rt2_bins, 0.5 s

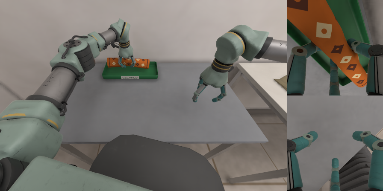R 498 -162 129, 0 0 -100, -97 -25 0, 80, tips 0 -48 147, 42 24 147, -41 24 147. L 722 282 79, 22 5 -97, 94 25 22, 43, tips 0 36 147, 21 -16 146, -21 -15 147. Camera 103 19 520, 64 16 -76, 24 -97 0

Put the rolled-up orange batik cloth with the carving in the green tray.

0 128 128 128 128 128 128 111 128 128 128 128 128 128 128 128 128 132 128 102 130 127 128 204 128 128 128 128 128 128 128 128 128
